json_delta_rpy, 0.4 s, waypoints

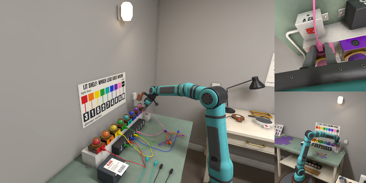R 803 -172 112, 42 12 -90, -28 96 0, 23. Camera 6 828 681, 64 -71 -29, -74 -67 1

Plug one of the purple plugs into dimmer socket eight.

{"arm": {"position": {"x": -18.8, "y": -1.8, "z": 16.4}, "rotation": {"roll": 0.0, "pitch": -0.2, "yaw": 1.0}}}
